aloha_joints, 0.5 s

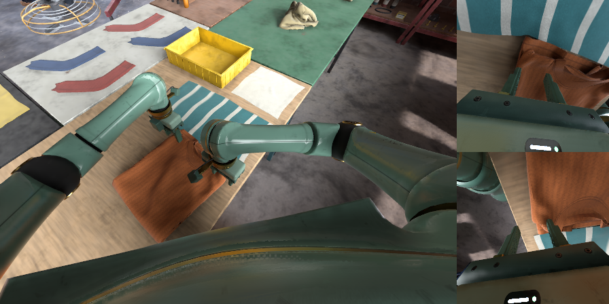R joints 53 21 -78 116 94 -124 -1, 321 -38 882, 1 2 -100, 75 66 3, 54. L joints 57 15 -59 72 90 -115 -144, 521 109 865, -2 -2 -100, -73 -68 3, 47. Torso joints 371. Base. Camera 120 -13 1390, 48 -10 -87, -20 -98 0
[1.002, 0.270, -1.034, 1.258, 1.565, -2.015, -2.507, 0.43, 0.921, 0.368, -1.368, 2.028, 1.649, -2.172, -0.020, 0.49, 0.371, 0.000, 0.000, 0.000]

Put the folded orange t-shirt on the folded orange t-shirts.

[1.009, 0.278, -0.996, 1.164, 1.594, -1.986, -2.722, 0.51, 0.858, 0.319, -1.347, 1.973, 1.508, -2.127, -0.017, 0.49, 0.371, 0.000, 0.000, 0.000]
